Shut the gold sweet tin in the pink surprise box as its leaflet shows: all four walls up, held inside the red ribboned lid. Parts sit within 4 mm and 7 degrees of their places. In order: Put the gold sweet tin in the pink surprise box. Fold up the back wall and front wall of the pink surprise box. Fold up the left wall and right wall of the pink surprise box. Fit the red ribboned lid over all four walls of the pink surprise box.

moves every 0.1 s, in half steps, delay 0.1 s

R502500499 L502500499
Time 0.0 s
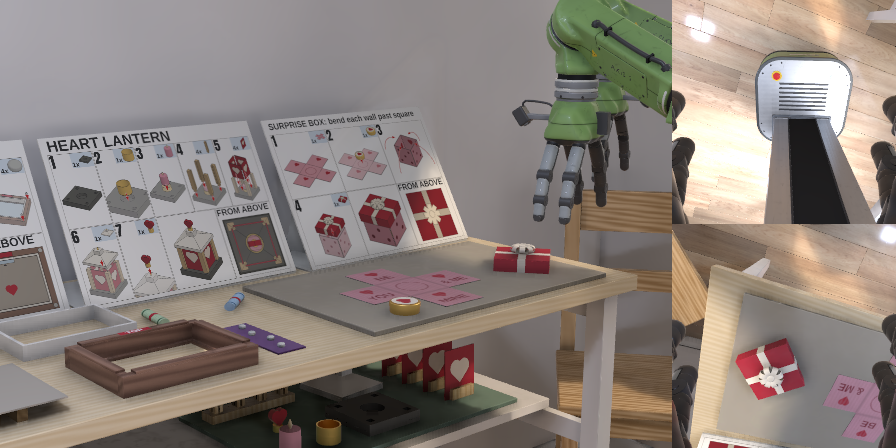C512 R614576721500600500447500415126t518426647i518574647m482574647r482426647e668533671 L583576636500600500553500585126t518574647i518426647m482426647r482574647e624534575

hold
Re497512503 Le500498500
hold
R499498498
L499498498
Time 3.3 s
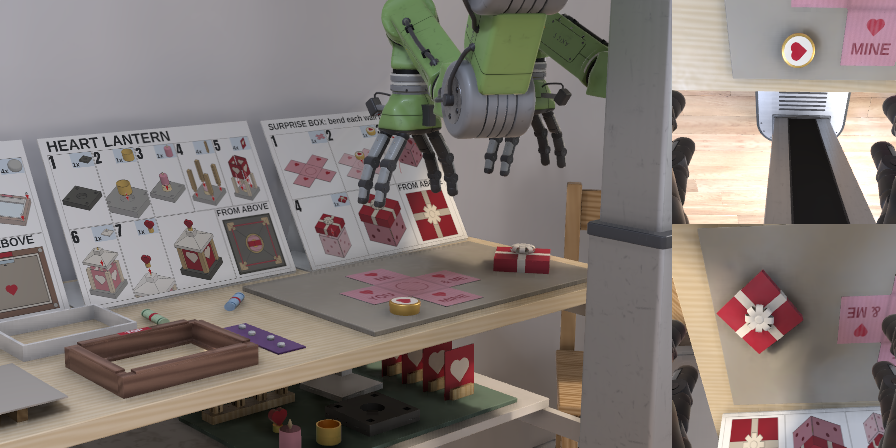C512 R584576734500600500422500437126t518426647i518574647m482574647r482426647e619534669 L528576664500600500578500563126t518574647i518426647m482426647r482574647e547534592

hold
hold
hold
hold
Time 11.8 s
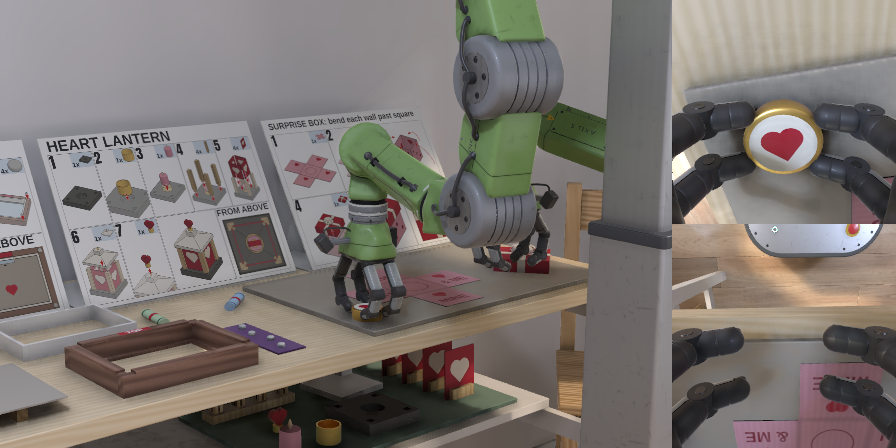C512 R571611687501600499423500436046t518469631i518531630m482531630r482469630e640563658 L512624664500600500452500588034t518525630i518475631m482474631r482525631e548569596

L501496502500502500500i500505498r500495498
L503478509500510500500t500496499i500506498m500506498r500494498
L510462522500522500500
L519460544500546500500
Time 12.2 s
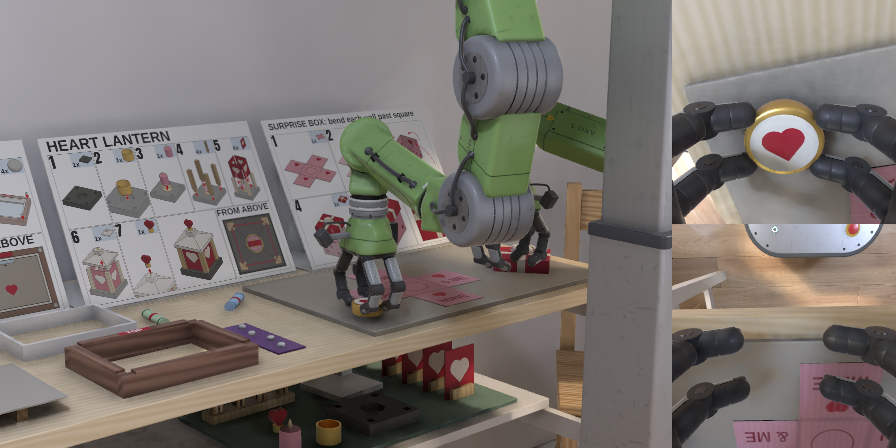C512 R571611687502600499423500436046t518469631i518531630m482531630r482469630e640563658 L513622665500600500454500589034t518525630i518476630m482475630r482525630e547569597

L528468564500566500500
L534480575500576500500m500507498r500493498
L535488579501580497500i500507498r500492498
L534494579501582497500t500495498i500508497m500508497r500491497
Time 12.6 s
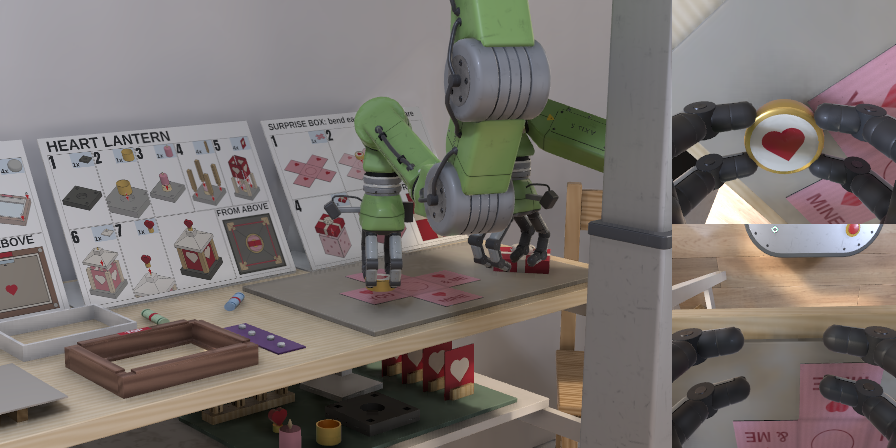C512 R571611687502600499423500436046t518469631i518531630m482531630r482469630e640563658 L519616679499600500504500600033t518525630i518476630m482475630r482525630e543567606

L534498579502582499500m500509497
L535502579502580499500
L536504574502578499500
L532506567502570499500
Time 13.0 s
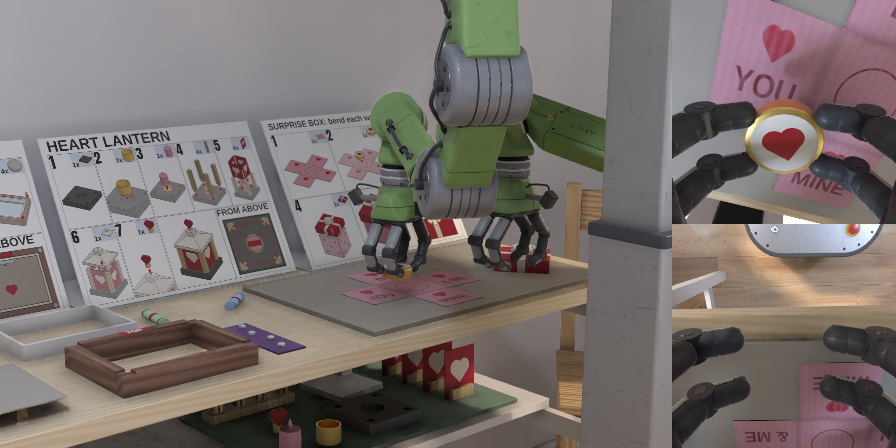C512 R571611687502600499423500436046t518469631i518531630m482531630r482469630e640563658 L526616696500600499560501580033t519525630i518476630m482476631r482525631e540565620

L527506560502562499500
L521504550502552499500
L516504535502538499500
L508502518502520499500
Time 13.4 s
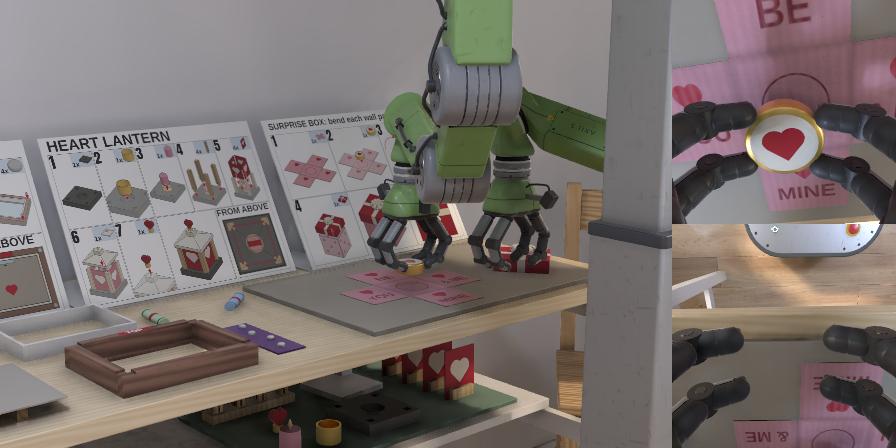C512 R571611688502600499423500436046t518469631i518531630m482531630r482469630e640563658 L532617709499600499588501547033t519525630i518476630m482476631r482525631e540562632

hold
Lt500497499i500506499m500506498r500494498
L499498496502500499500
hold
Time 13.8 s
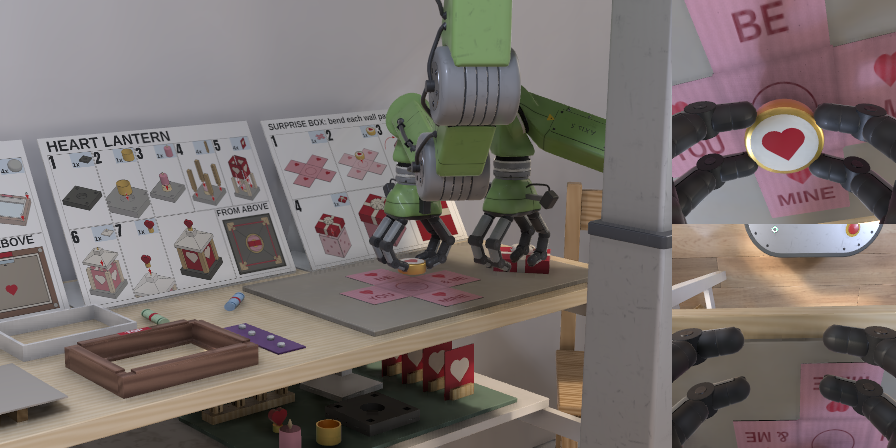C512 R571611687501600499423500436046t518469631i518531630m482531630r482469630e640563658 L533617710500600500591500542033t519525630i518476630m482476631r482525631e541562634

L501502497i500505498
L501510497500498500500
L501518497
L501522497500498500500
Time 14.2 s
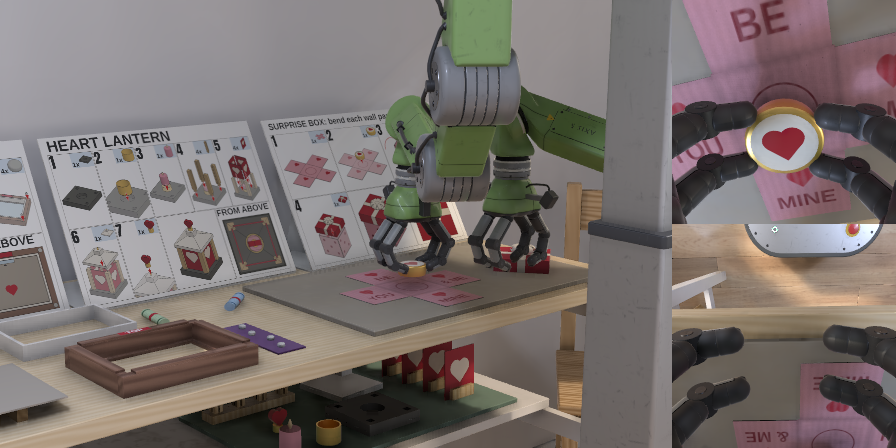C512 R571611688501600499423500436046t518469631i518531630m482531630r482469630e640563658 L533619710500600500591500542033t519525631i518476631m482476631r482525631e541562634

L501522497
L500518500502498499500
L501512497
L501504497
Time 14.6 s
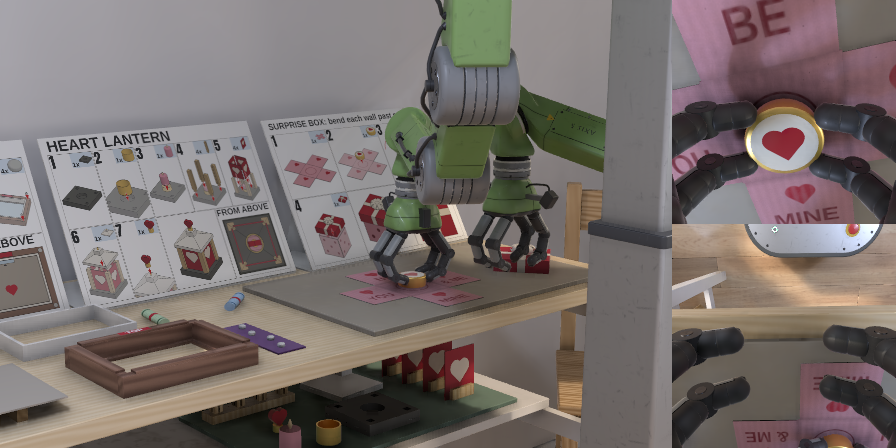C512 R571611688501600499423500436046t518469631i518531630m482531630r482469630e640563658 L533623710500600500590500544033t519525631i518476631m482476631r482525631e540563634

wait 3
L499500498
L501500496
hold
hold
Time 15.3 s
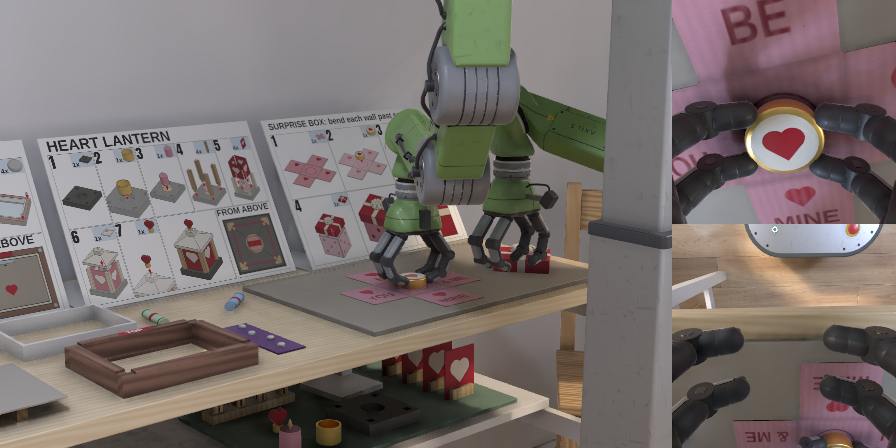C512 R571611688501600499423500436046t518469631i518531630m482531630r482469630e640563658 L533624710500600500590500544033t519525631i518476631m482476631r482525631e541563633

hold
Lt500498499i500503499m500503499r500497499
Lt500500501i500501500m500501500r500499500
Lt500501500i500499500m500499500r500501500
Lt500502500i500498500m500498500r500502500
Lt500503500i500497500m500497500r500503500
Lt500504500i500496500m500496500r500503500
Lt500507502i500492502m500492502r500507502
hold
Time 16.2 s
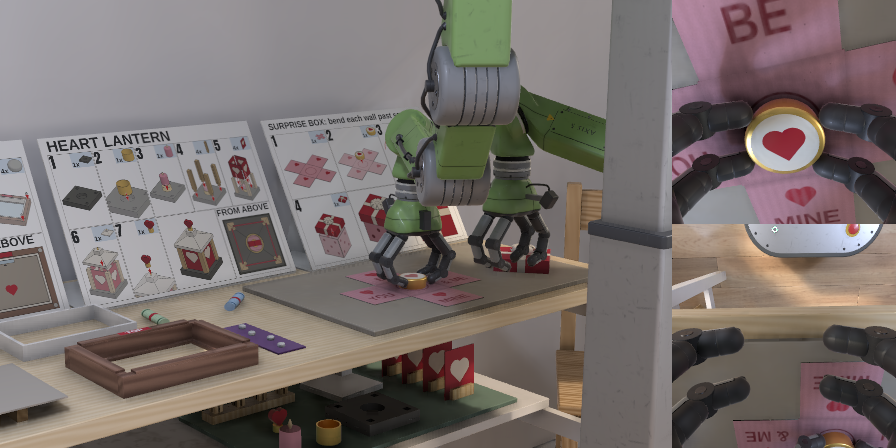C512 R571611688501600499423500436046t518469631i518531630m482531630r482469630e640563658 L533624710500600500590500544040t519529631i518473631m482472631r482528631e541563633

hold
hold
R497500497 L499490498
R494502494 L499474498499500503500
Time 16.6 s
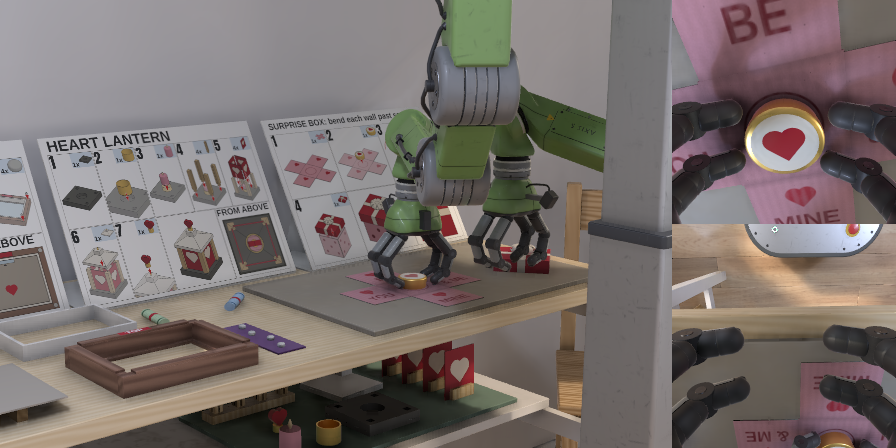C512 R571611688501600499423500436046t518469631i518531630m482531630r482469630e640563658 L533624710500600500590500544051t519534633i518467633m482467633r482533633e541563633

R488506489 L494462508499498503500
R484508484 L481458524498496501500
R480508484501502502500 L462468545500490500500
R475510483 L447486562500486500500
